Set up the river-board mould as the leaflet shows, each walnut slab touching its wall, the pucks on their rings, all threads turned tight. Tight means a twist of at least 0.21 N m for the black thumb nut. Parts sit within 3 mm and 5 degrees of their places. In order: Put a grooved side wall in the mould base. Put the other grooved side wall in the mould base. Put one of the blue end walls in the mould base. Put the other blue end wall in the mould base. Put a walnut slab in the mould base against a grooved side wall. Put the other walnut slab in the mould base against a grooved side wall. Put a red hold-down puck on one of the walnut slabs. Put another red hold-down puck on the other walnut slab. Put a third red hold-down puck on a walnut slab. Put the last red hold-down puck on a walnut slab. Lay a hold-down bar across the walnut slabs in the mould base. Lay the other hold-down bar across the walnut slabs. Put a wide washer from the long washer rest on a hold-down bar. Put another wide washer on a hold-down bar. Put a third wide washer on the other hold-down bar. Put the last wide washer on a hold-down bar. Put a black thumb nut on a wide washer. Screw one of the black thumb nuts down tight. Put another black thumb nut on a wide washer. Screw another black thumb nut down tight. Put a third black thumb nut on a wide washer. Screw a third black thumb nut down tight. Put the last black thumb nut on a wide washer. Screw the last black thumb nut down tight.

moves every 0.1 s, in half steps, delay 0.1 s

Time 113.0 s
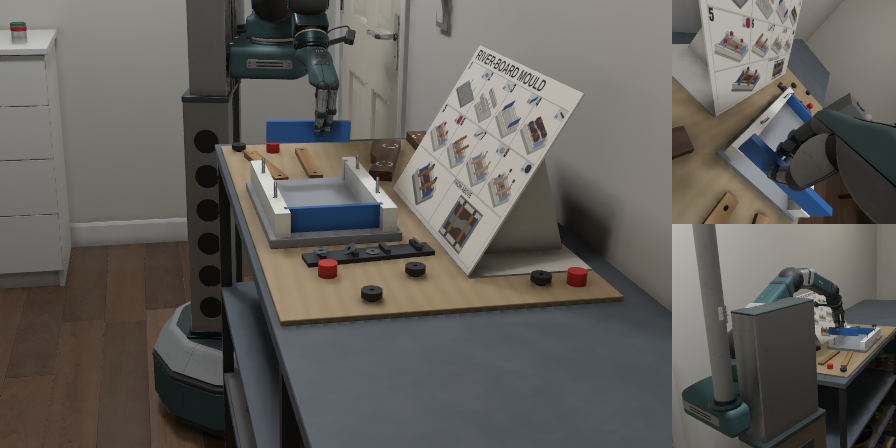C520 R498600673494600500524502403005t516535624i522555626m504554625e477528786

R495518482
hold
hold
R500500500
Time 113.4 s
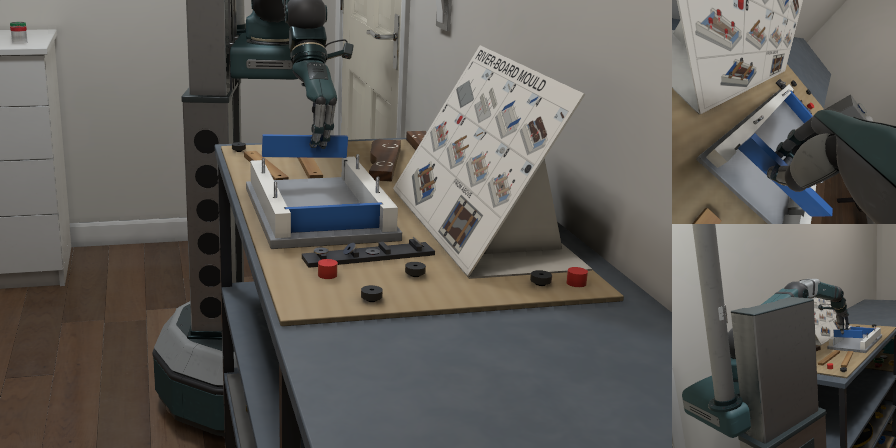C520 R497604668493600500525501403005t516535624i522555626m504554625e477538781

hold
R500504500
R502506500
R502510500
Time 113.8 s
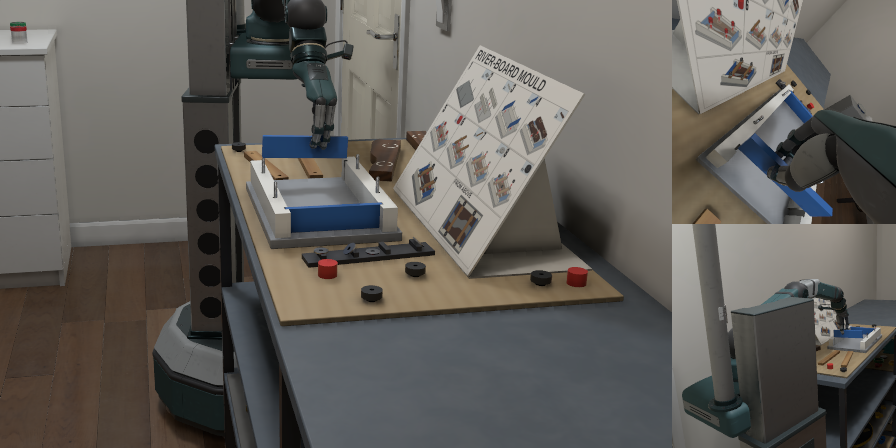C520 R497604667493600499525501403005t516535624i522555626m504554625e477538781

R500514500
R500516500
R500516500
R500510500
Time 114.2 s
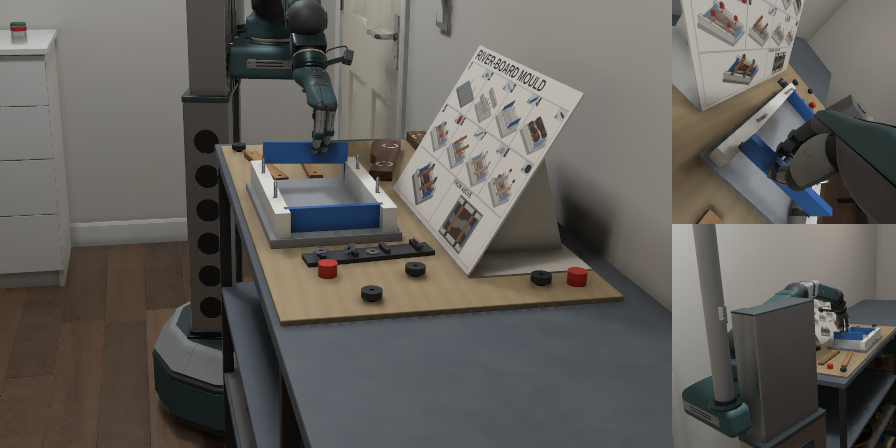C520 R497607667493600499525501403005t516535624i522555626m504554625e477539781

hold
hold
hold
R500514500
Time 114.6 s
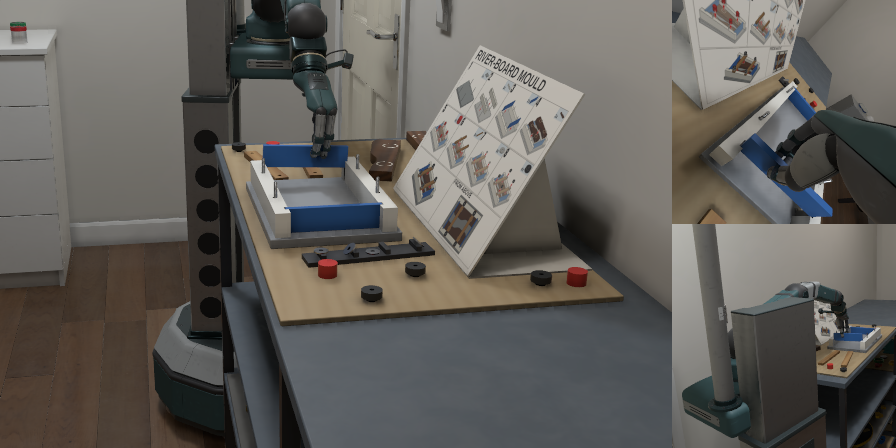C520 R497609667493600499525501403005t516535624i522555626m504554625e477540781

R500526502
R500532502
R500528500
R500524500
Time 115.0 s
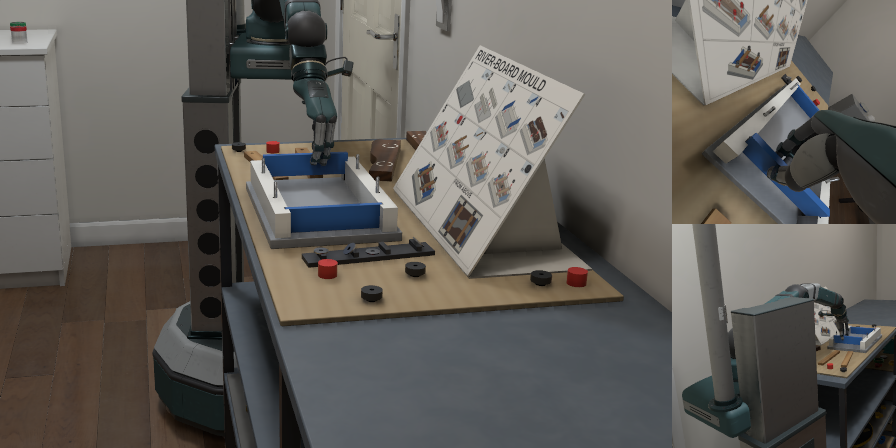C520 R497612667493600499525501403005t516534624i522555626m504554625e477541781

R500518500
R498512502
hold
R500506500m500495498
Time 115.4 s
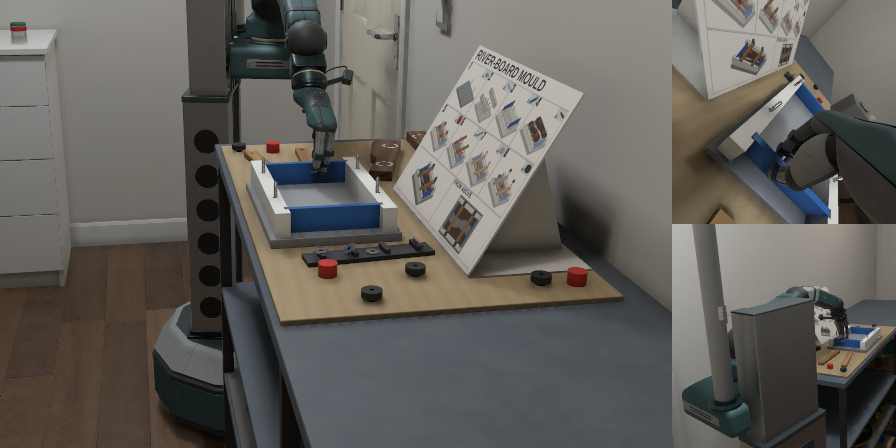C520 R497616667493600499525501403005t516534625i522555625m504554625e477543780

R500506500502500500500
hold
hold
R500500500500500500500
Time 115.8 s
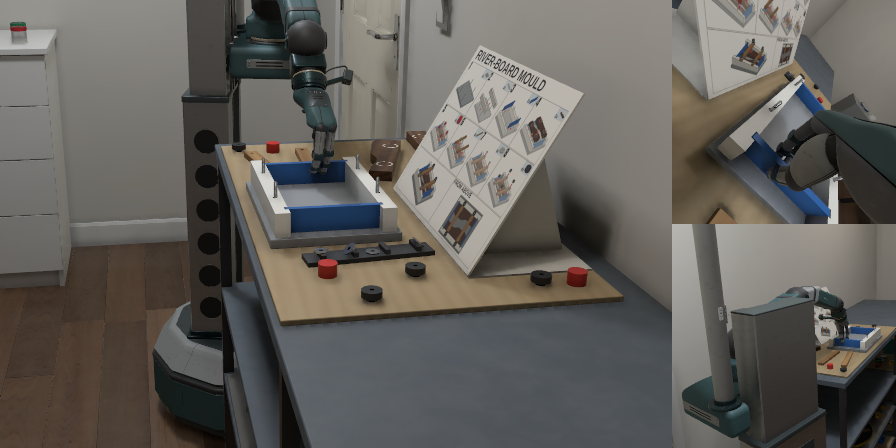C520 R497616667493600499525501403005t516534625i522554625m504554625e477543780

hold
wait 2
R500502500t500512496i499494497m501496498
R500504500t500505499i499497499m500498499
R500506502t500499500i500501500m500501500
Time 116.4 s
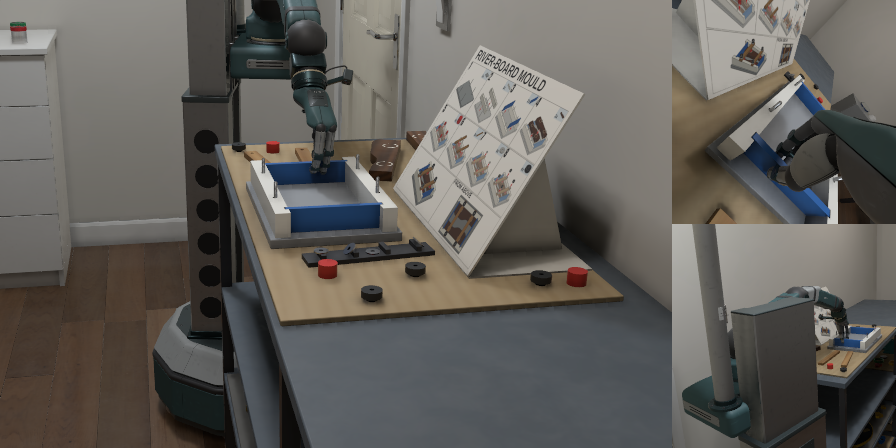C520 R497616667493600499525501403005t516534625i522555625m504554625e477543780

Rt500497500i500503500m500503500
R500506500t500495500i501505500m500505500
Rt500494500i500508500m500509500
Rt500498500m500507500
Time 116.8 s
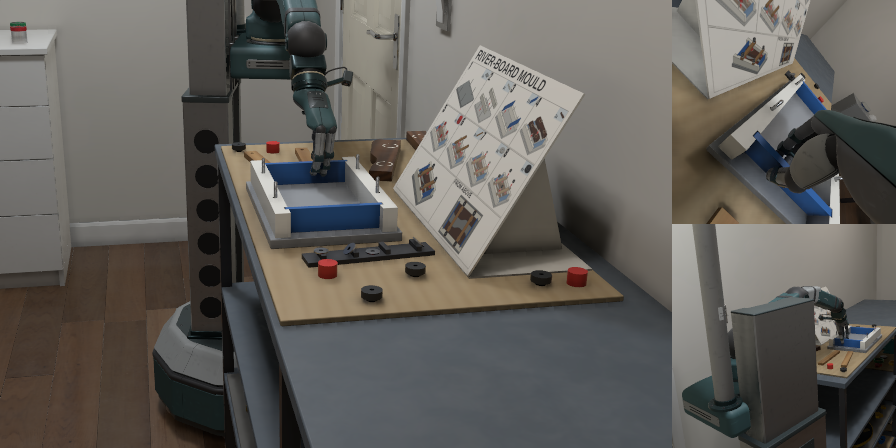C520 R497617668493600499525501403011t516531625i522557625m504557625e477543780

Rt500501500i499504500
hold
Rt499501500
hold
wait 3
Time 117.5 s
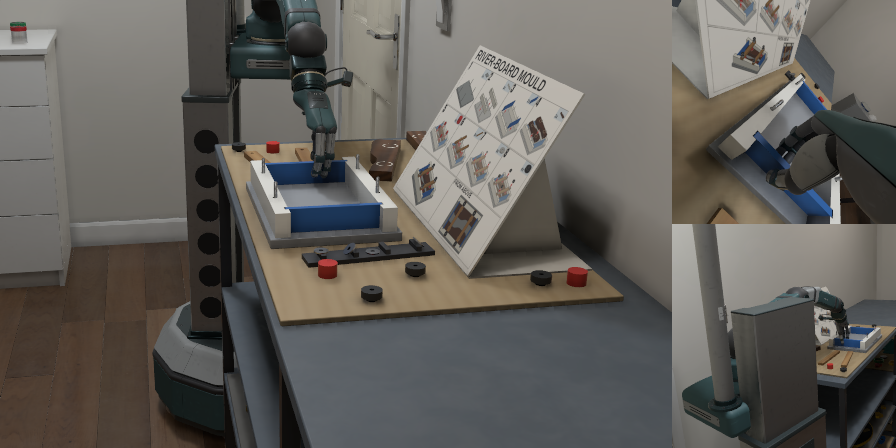C520 R497617667493600499525501403019t515530625i521564625m504564625e477544780

R500498500
R500482500
R500462500
R502454502498494504500
R506458502495486510500
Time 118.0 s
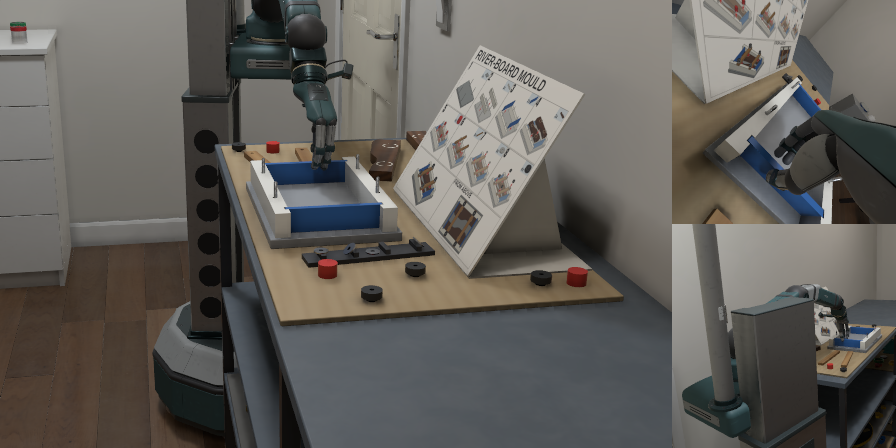C520 R497612667493600499525501403019t515530625i521564625m504564625e477542780

R512466503493478513500
R514474503491472517500
R516478505488470521500
R516480505488470521500
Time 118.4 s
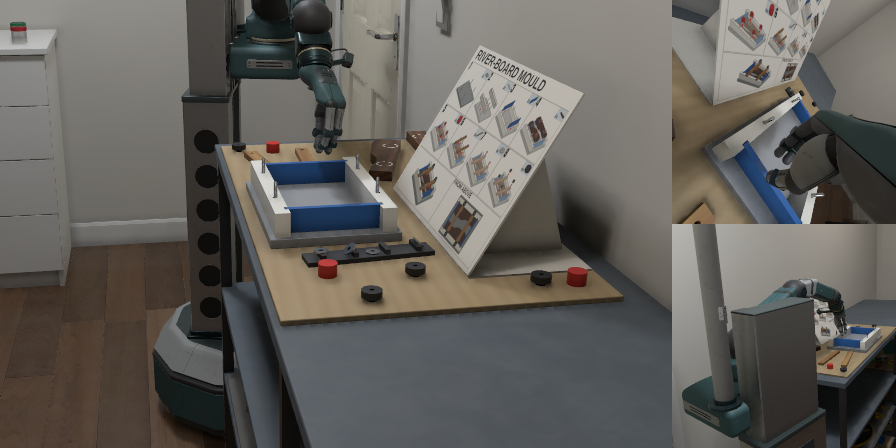C520 R499606668483598491541499409019t515530625i521564625m504564625e478536782

R516480505488470521500
R514480505488470521500
R512484505491476517500
R510488503493482513500
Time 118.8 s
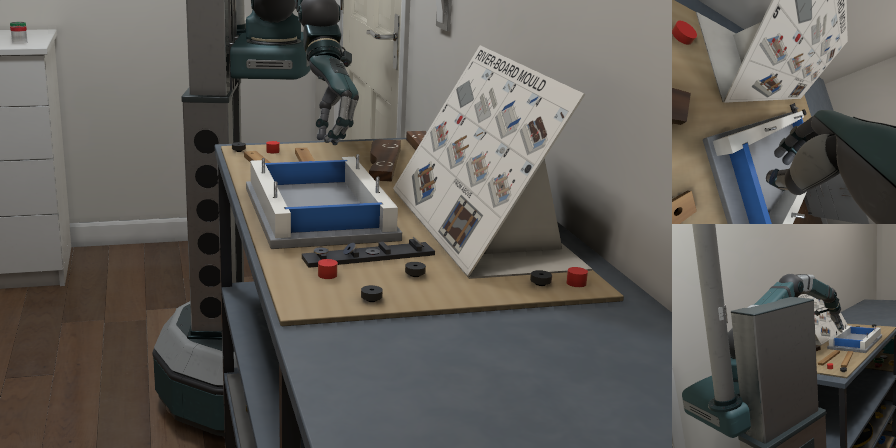C520 R501601668471593478560499420019t515530625i521564625m504564625e479531785

R506494502495490508500
R502496500498496504500
R500498500
R500500500500500500500
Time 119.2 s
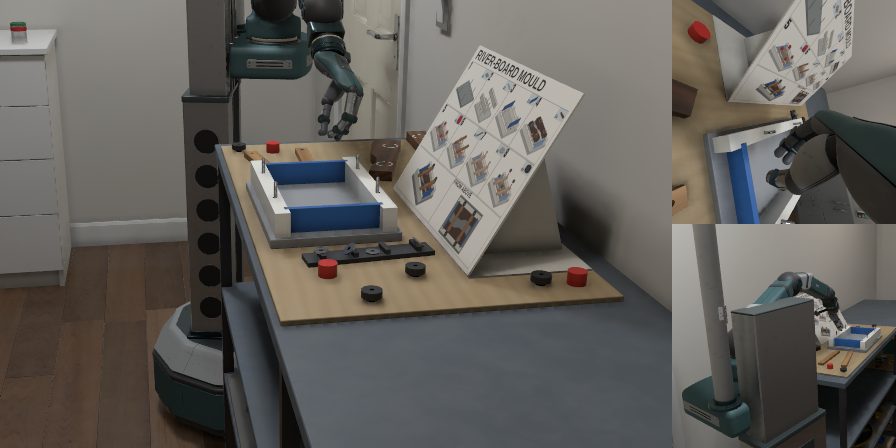C520 R502600668469591473565500424019t515530625i521564625m504564625e480528786

hold
B496500504
B488500513
B477499525
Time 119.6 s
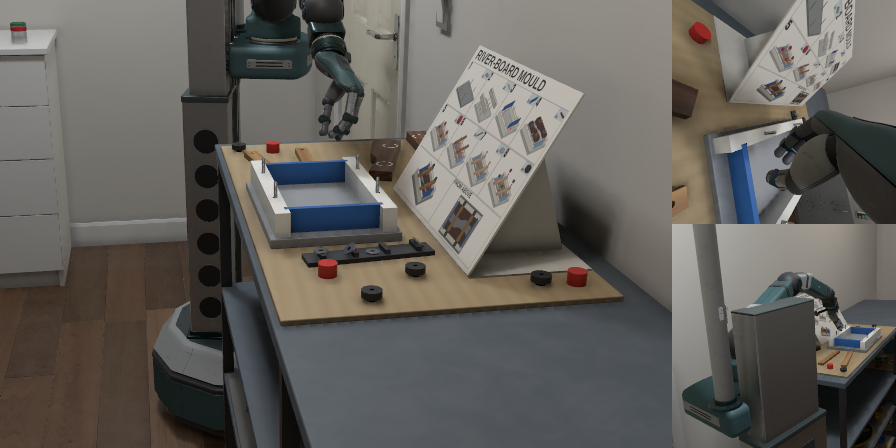C520 R503600669469591473565500424019t515530625i521564625m504564625e480528786

R500498502 B466499536
B456498545
B448498553
R500500500 B441497561
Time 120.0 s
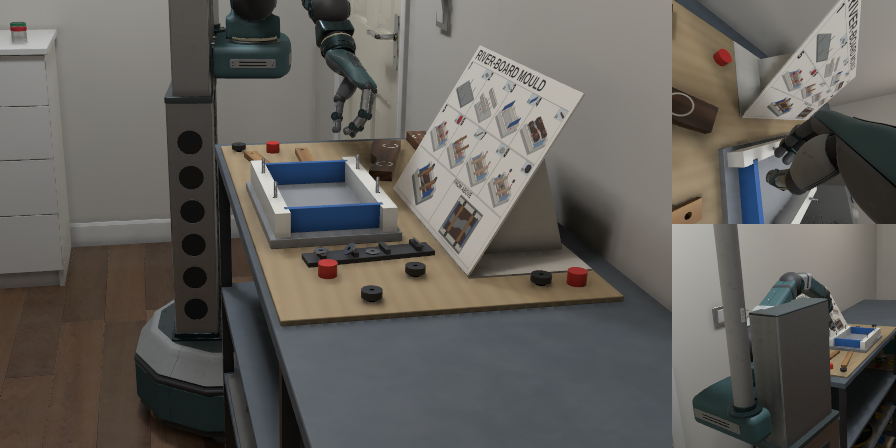C520 R510600676472591470573500432019t515530625i521564625m504564625e474528789

B435496567
B431496573
R500500500 B430495574
B429495575
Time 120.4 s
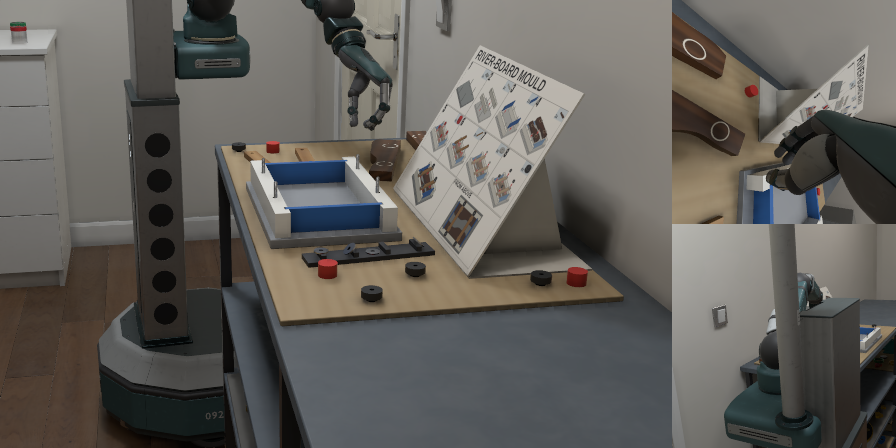C520 R518600689479591465585500448019t515530625i521564625m504564625e462528793

B431495573
B433496569
B438496565
B444497559
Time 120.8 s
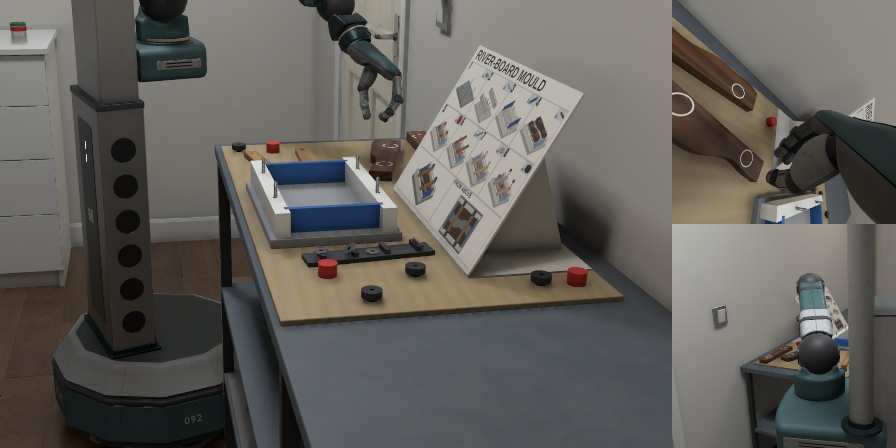C520 R524600705487591461594500467019t515530625i521564625m504564625e447528795

R500500500 B452497551
B460498541
B470498531
R500500500 B481499519
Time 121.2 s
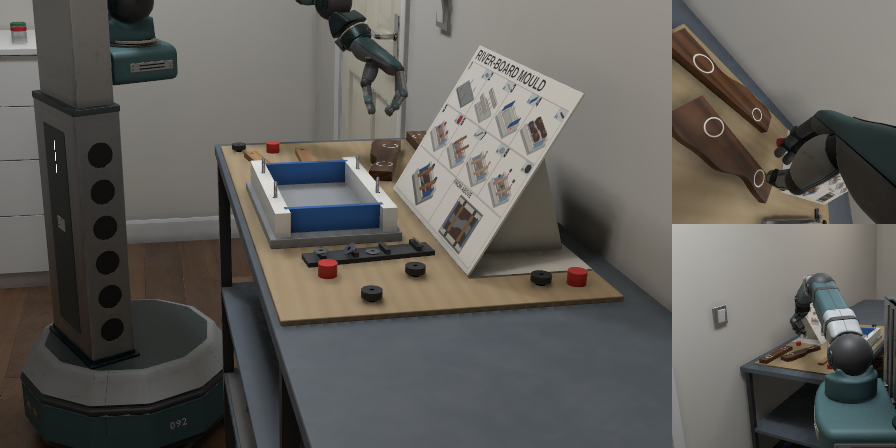C520 R527600716492591460598500481019t515530625i521564625m504564625e437528794

B491499508
R501502499
hold
hold
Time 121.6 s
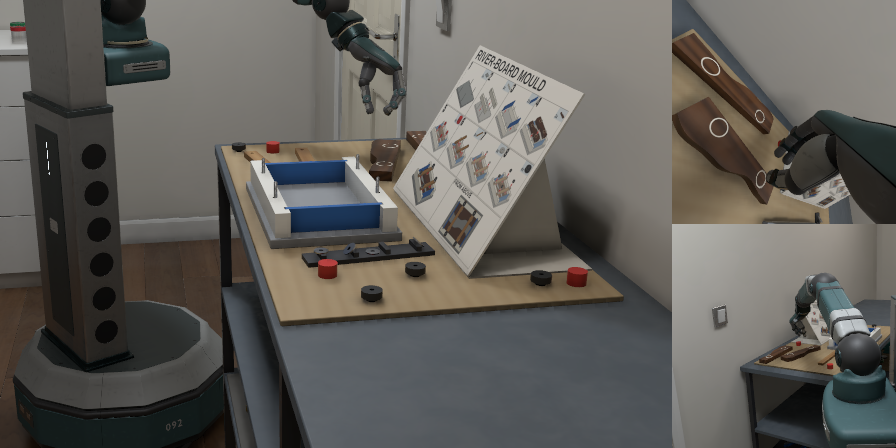C520 R526600717493591459598500482019t515530625i521564625m504564625e434528793

hold
hold
hold
hold
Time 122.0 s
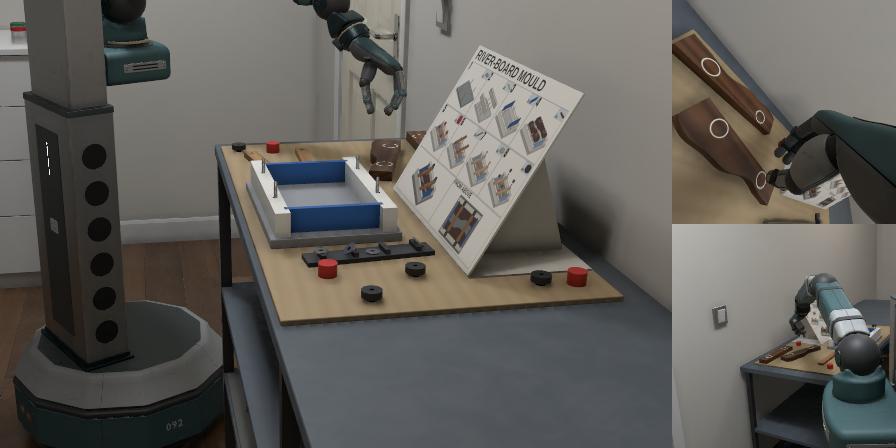C520 R526600717493591459598500483019t515530625i521564625m504564625e434529793

hold
hold
R500504503t500490500i500510500m500510501 B500500500
R503510506t500478500i500522500m500522501
R506516508500498500500t500478500i500522500
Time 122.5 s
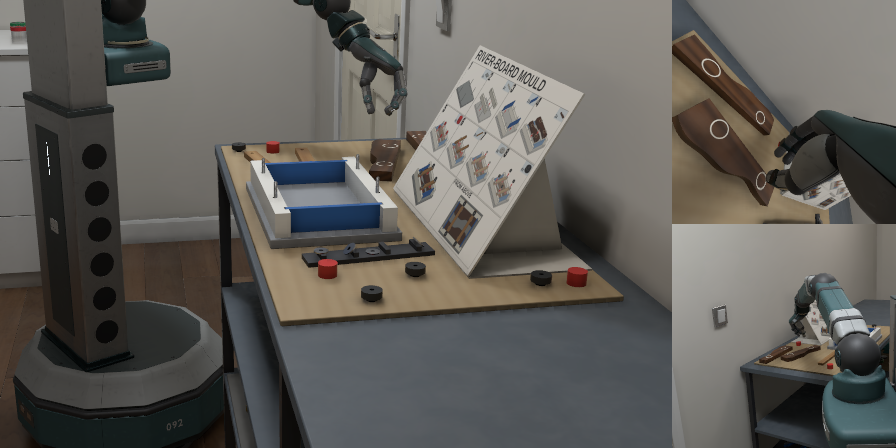C520 R526600717493591459599500483022t515528625i521566625m504566625e434529793

R504518510m500515499
R504520510500498500500m500506499
R506522511
R507524513500498500500
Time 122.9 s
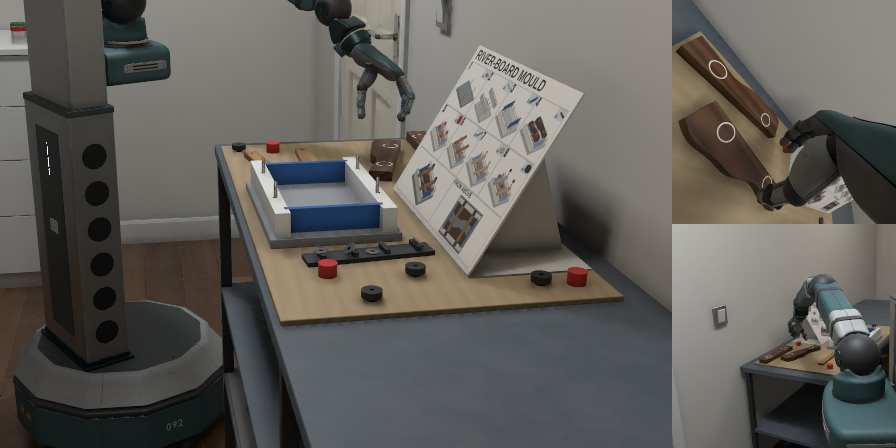C520 R528604719493591459599500484065t515507625i521587626m504587625e435529794

R506524514500498500500
R506522514500498500500
R506520511500498500500
R506518508
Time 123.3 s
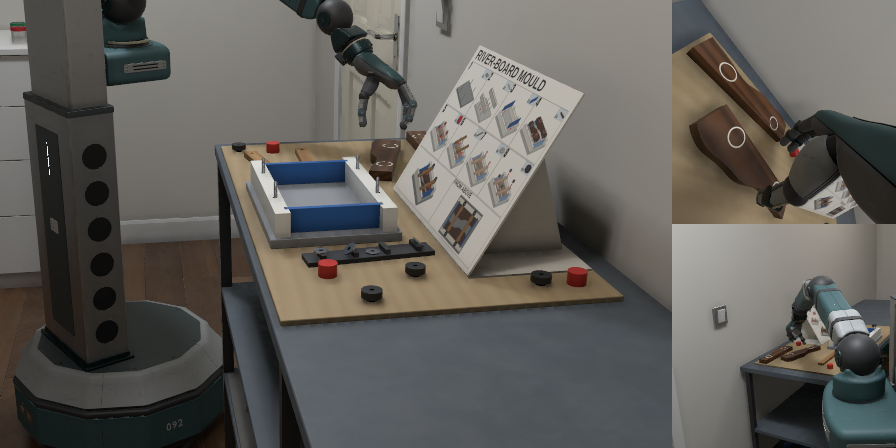C520 R529609722494591459599500485066t515506625i521587625m504588625e436531794

R504514507
R504510507
R503508506500498500500
hold
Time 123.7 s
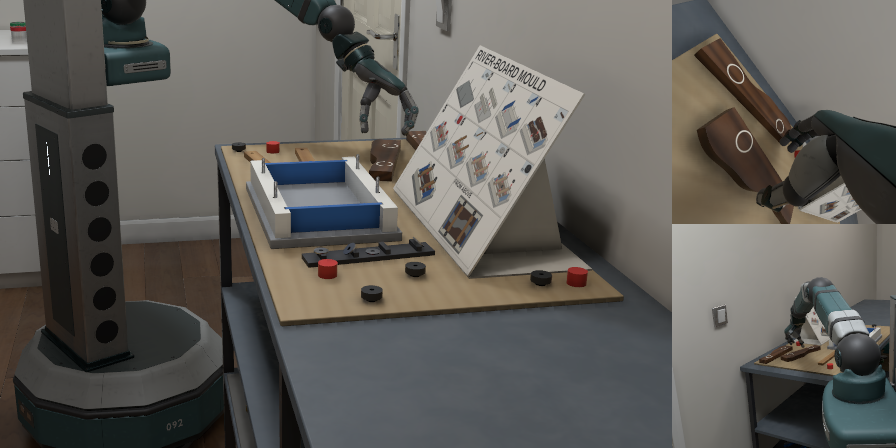C520 R530612723494591459599500486066t515506625i521587625m504588625e437532795

hold
R499500501
hold
R500500500
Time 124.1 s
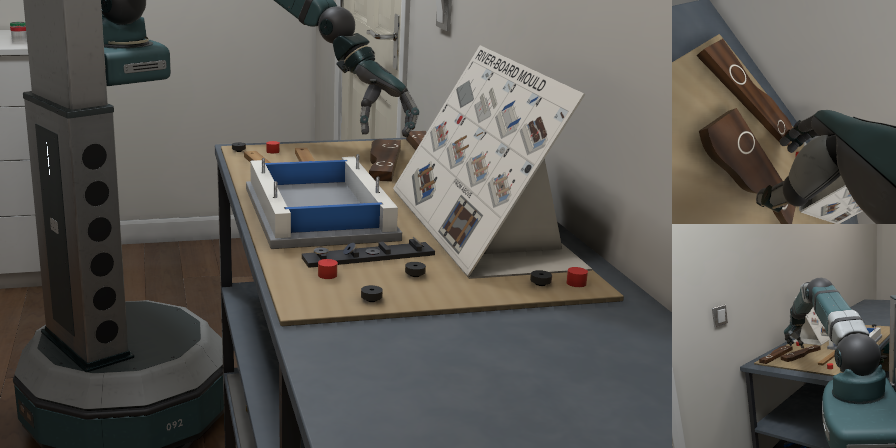C520 R530613724494591459599500487066t515506625i521587625m504588625e437532795

R500504497
R499520493500502500500
R498538487501504499500
R497544489
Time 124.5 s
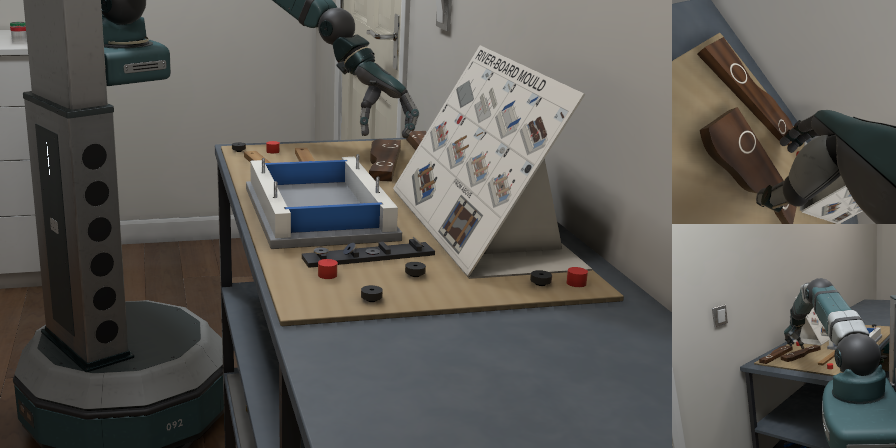C520 R530614723494591459599500486066t515506625i521587625m504588625e437533794

R499538493
R500530497
R500526500
R500516500
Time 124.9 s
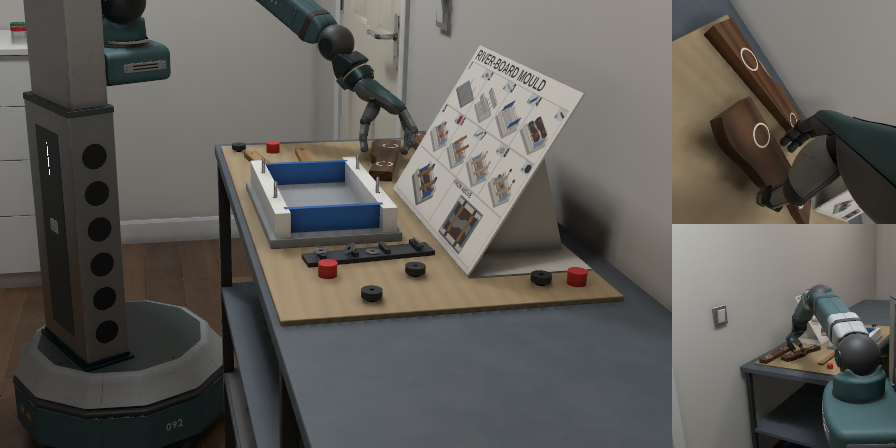C520 R530622721494591460599500485066t515506625i521587625m504588625e438539793

hold
hold
Rt500504500i500495500m500495500
hold
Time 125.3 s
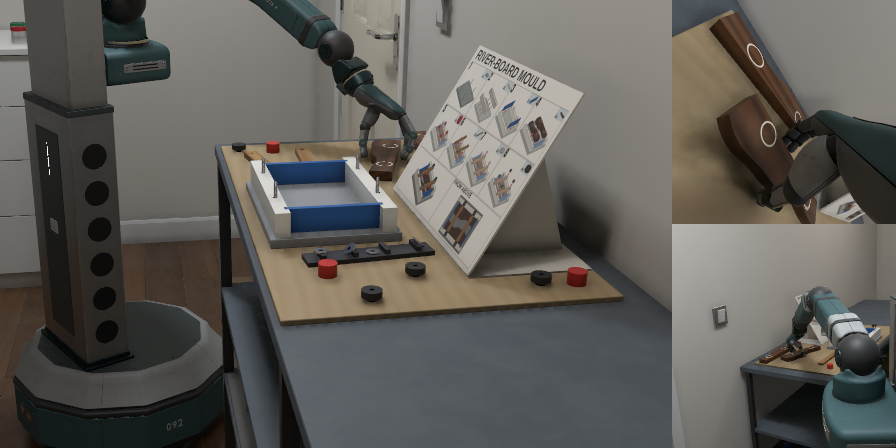C520 R530624721494591460599500485066t515506625i521587625m504588625e439540792

Rm500495500
Rt500503500i500495500m500495500
Rt500503500i500495500m500495500
Rt500503500i500495500m500495500
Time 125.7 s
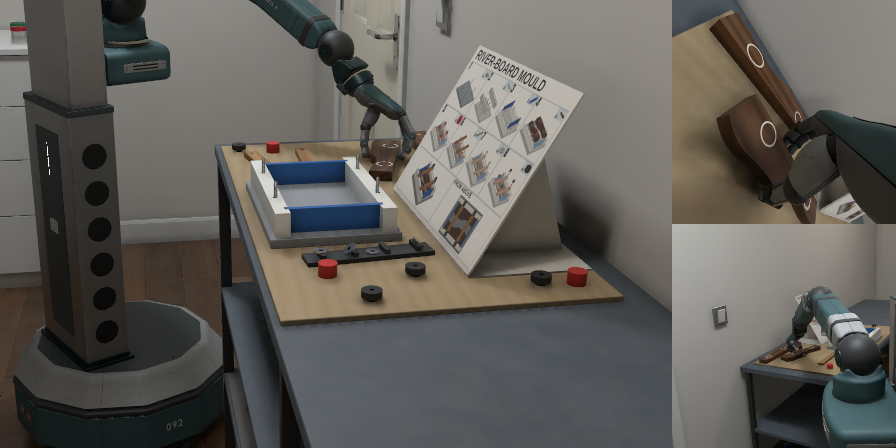C520 R530624721494591460599500485055t515510625i521581625m504581625e439540792

Rt500504500i500495500m500495500
Rt500500499i500499500m501500500
Rt501506500i500497500m500499500
Rt501511499i500494499m500498499
Rt501514499i500493499m500496499
Ri500492499
Rt500514498i500490498m500494499
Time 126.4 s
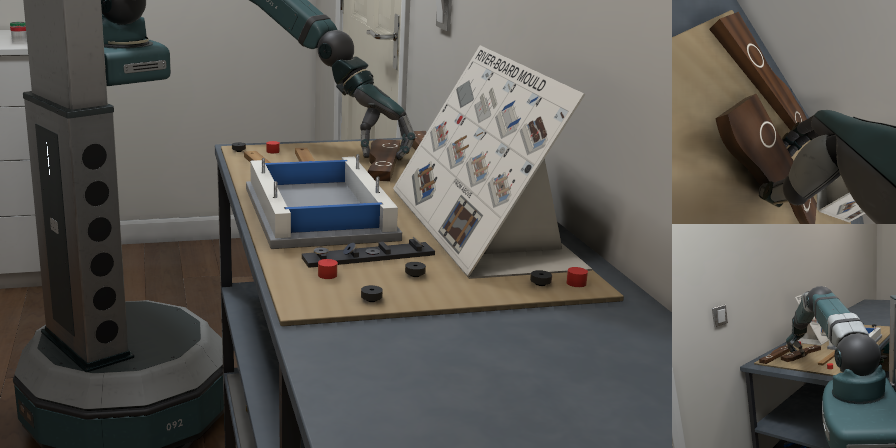C520 R530624721494591460599500485050t515513624i521577625m504578625e439540792

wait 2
R499484501
R496466504
R482456516
R464456529
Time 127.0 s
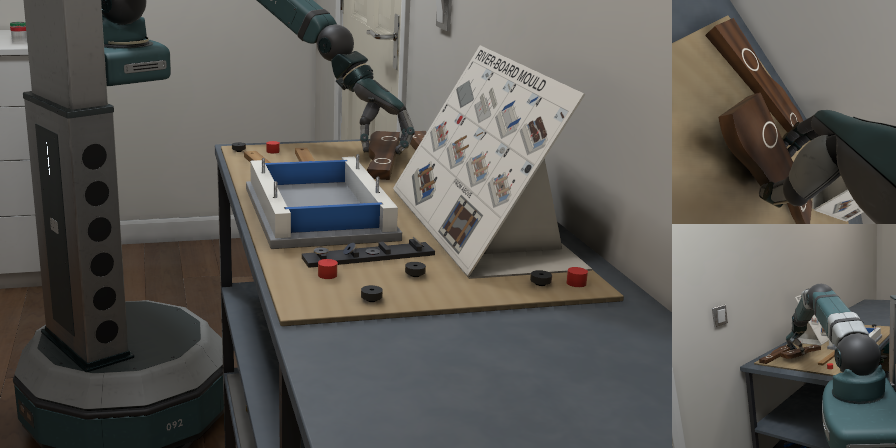C520 R529620722494591460599499485050t515512624i521577625m504577625e438538793

R444452543
R431450553
R426450559
R424452560
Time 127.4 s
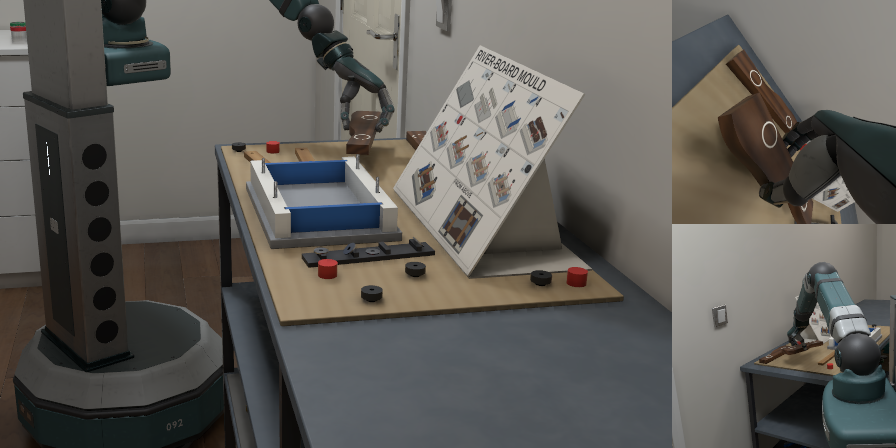C520 R517611731495591459599499485050t515512624i521577625m504577625e431519798

R426452559500498503500
R424452557
R426452556
R428454553500500500500
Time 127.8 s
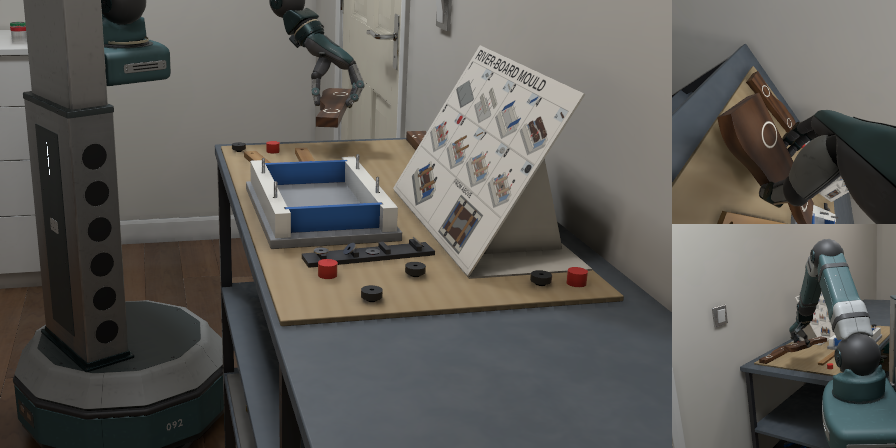C520 R502601744495591459599499486050t515512624i521576625m504577625e420502807

R440462544
R457472533
R476486516
hold
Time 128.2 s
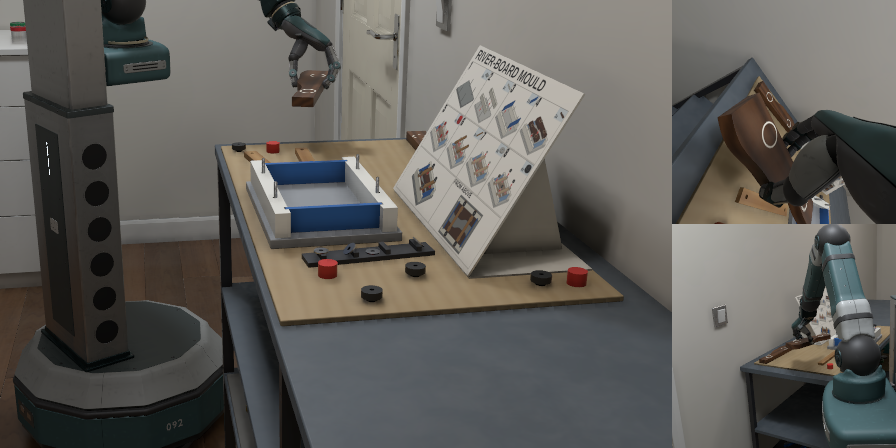C520 R491594752495591459599499486050t515512624i521576625m504577625e409491815

R499500499
hold
hold
B498500503
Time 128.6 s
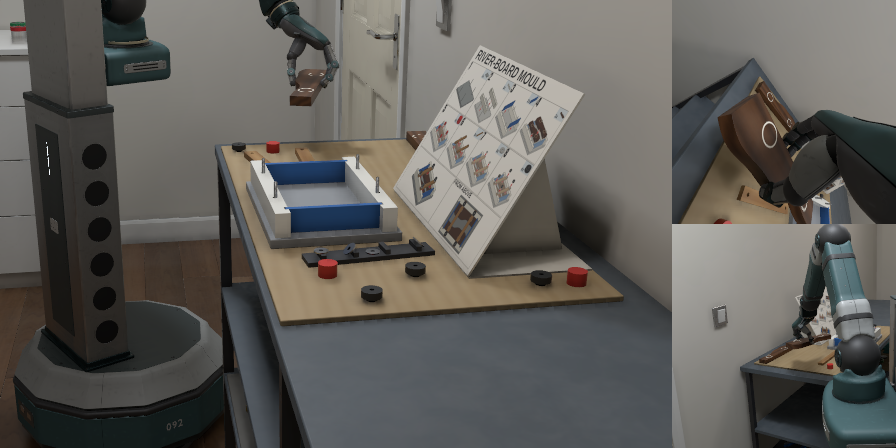C520 R491594752495591459599499486050t515512624i521576625m504577625e408491816

Rt501515499i499492499 B494500509
B489500517
B484500523
R499498501 B479499529
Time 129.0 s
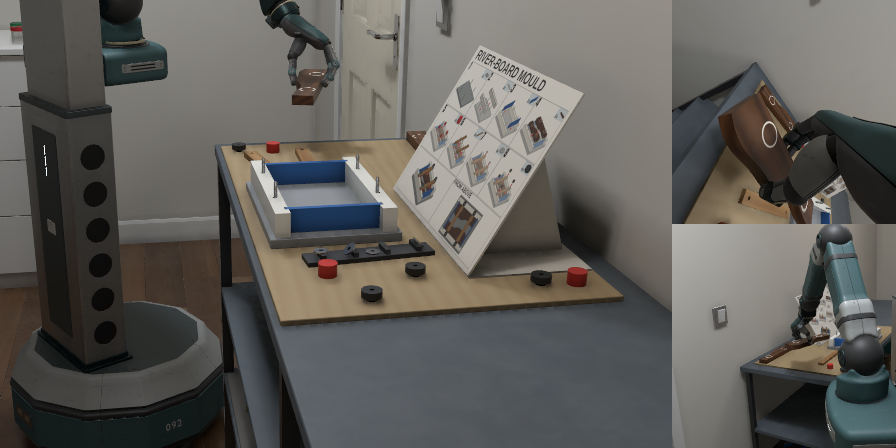C520 R491594755496591459599499489050t515512625i521577625m504577625e407491816

B475499536
B471499542
B466499547
R500500500 B462498554
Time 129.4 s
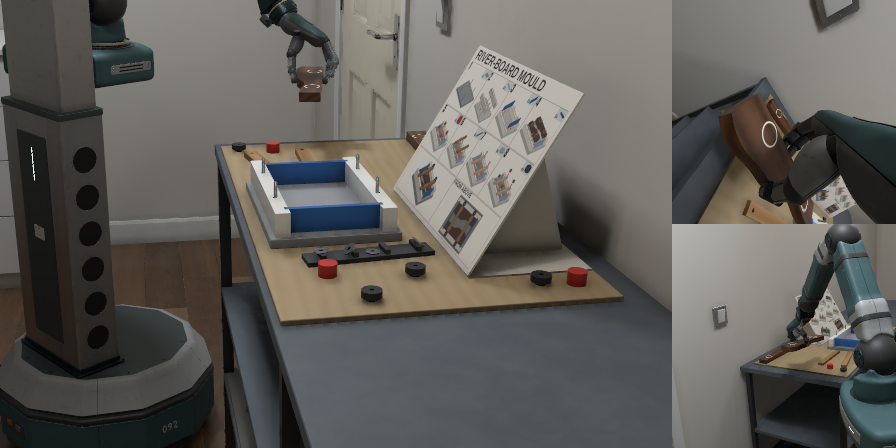C520 R491594762501591459600499500050t515513625i521577625m504577625e401491814

B459498560
R501498502 B456497564
B453497568
B450497574
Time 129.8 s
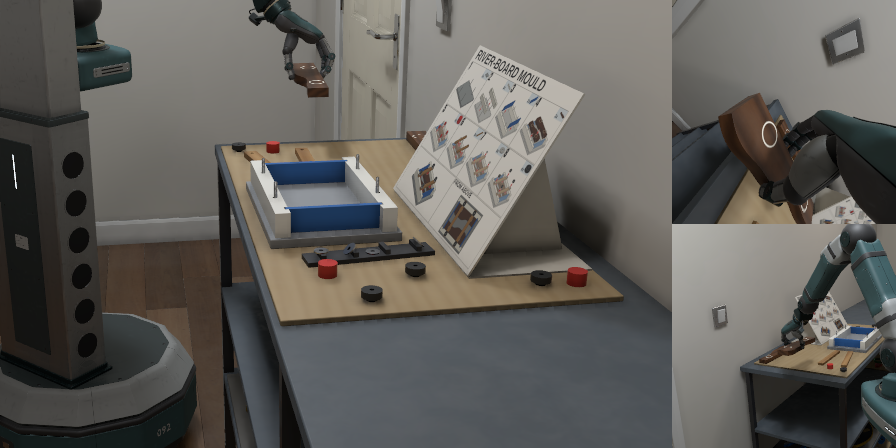C520 R489594775508591460598499518050t515513625i521577625m504577625e391491809

B447496576
B445496581
B443496583
R500500500 B442495585
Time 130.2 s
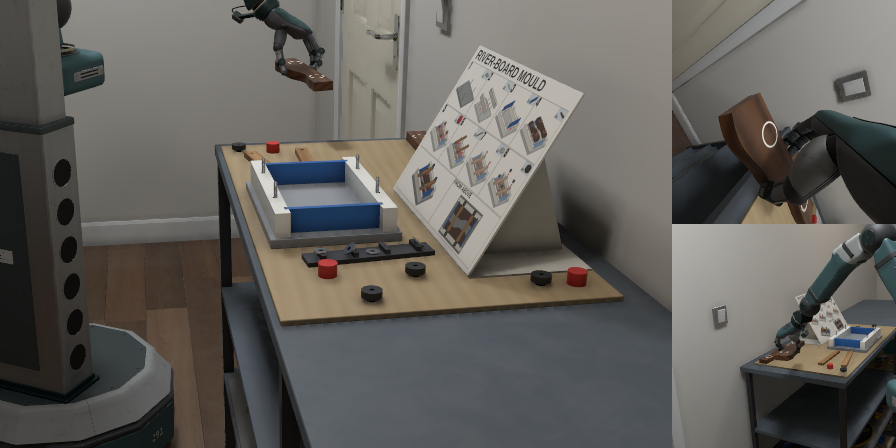C520 R482594789517591462592499540050t515513625i521577625m504577625e380491801

B440495587
B440495587
B439495587
B440495589
